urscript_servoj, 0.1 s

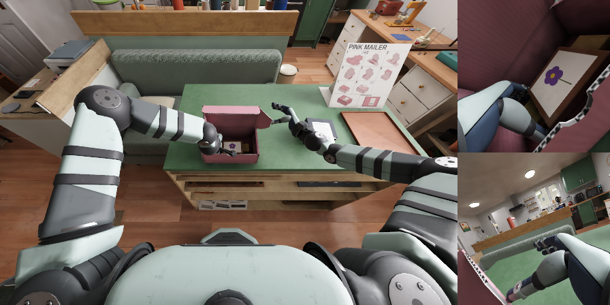R joints 94 58 49 100 -34 8 -19, 596 -180 999, 36 91 -21, 93 -33 18, 81, tips 13 -10 103, 17 88 104, 3 89 106, -11 90 102. L joints 109 10 51 105 50 30 -3, 516 45 862, 5 1 -100, -100 7 -5, 81, tips 12 12 103, 18 -89 104, 4 -89 106, -11 -90 102. Torso joints 722. Base. Head 0 57. Camera 115 -1 1443, 54 0 -84, 0 -100 0
servoj([1.6334, 1.0190, 0.8580, 1.7447, -0.5998, 0.1373, -0.3360]) # right
rq_move(0) # right
set_thumb([0.013, -0.010, 0.103]) # right
set_index([0.017, 0.088, 0.104]) # right
set_middle([0.003, 0.089, 0.106]) # right
set_ring([-0.011, 0.090, 0.102]) # right
servoj([1.9038, 0.1739, 0.8900, 1.8261, 0.8702, 0.5224, -0.0541]) # left
rq_move(0) # left
set_thumb([0.012, 0.012, 0.103]) # left
set_index([0.018, -0.089, 0.104]) # left
set_middle([0.004, -0.089, 0.106]) # left
set_ring([-0.011, -0.090, 0.102]) # left
set_torso([0.722])
set_base([0.000, 0.000, 0.0000])
set_head([-0.0017, 0.9992])

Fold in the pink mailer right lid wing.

servoj([1.6343, 1.0123, 0.8601, 1.7323, -0.5923, 0.1309, -0.3238]) # right
set_thumb([0.014, -0.017, 0.102]) # right
set_index([0.017, 0.089, 0.104]) # right
set_middle([0.003, 0.089, 0.105]) # right
servoj([1.8613, 0.1694, 0.8685, 1.7923, 0.8304, 0.5173, -0.0907]) # left
rq_move(17) # left
set_thumb([0.017, -0.002, 0.107]) # left
set_index([0.017, -0.090, 0.104]) # left
set_middle([0.006, -0.097, 0.105]) # left
set_torso([0.721])
set_base([0.000, 0.000, 0.0002])
